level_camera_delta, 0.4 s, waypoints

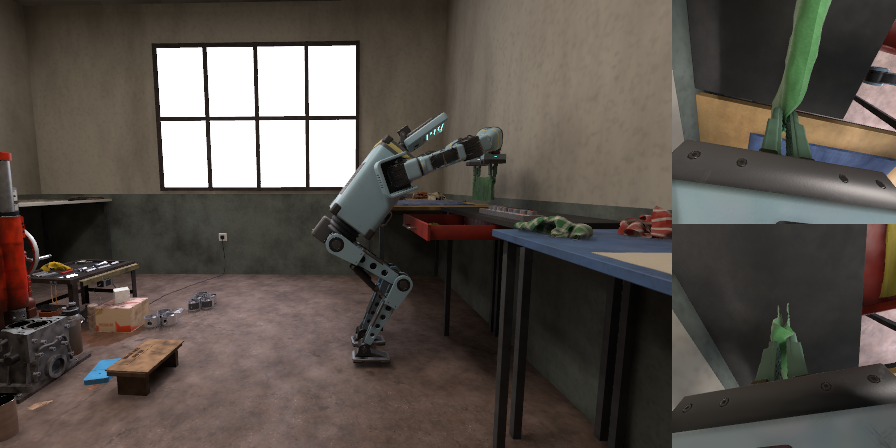R 810 -43 1746, 0 100 0, -100 0 3, 8. L 815 -45 1955, 0 100 -1, -100 0 2, 7. Base. Camera 921, 0 11 99, 100 0 0

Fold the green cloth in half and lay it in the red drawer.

R500500500500501500497 L500500500500500500499 B492496499
